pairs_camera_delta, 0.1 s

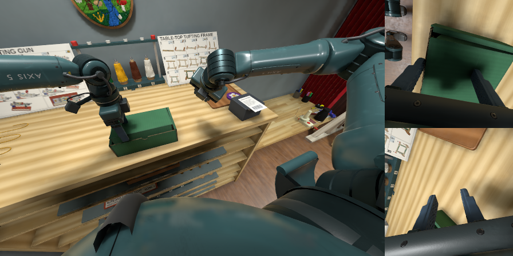R 37 -130 504, -14 5 99, 81 59 8, 40. L -245 3 462, -1 68 73, -36 -68 64, 81. Base. Camera 428, 0 -70 -71

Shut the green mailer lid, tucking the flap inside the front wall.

R: position x=+5 y=-17 z=+7 rotation rx=-2.9 ry=+0.0 rz=+7.1 | L: position x=+1 y=+10 z=+5 rotation rx=-1.5 ry=+0.5 rz=-0.6 grip=+19 | base forward=+0 left=+0 turn_left=+0.0
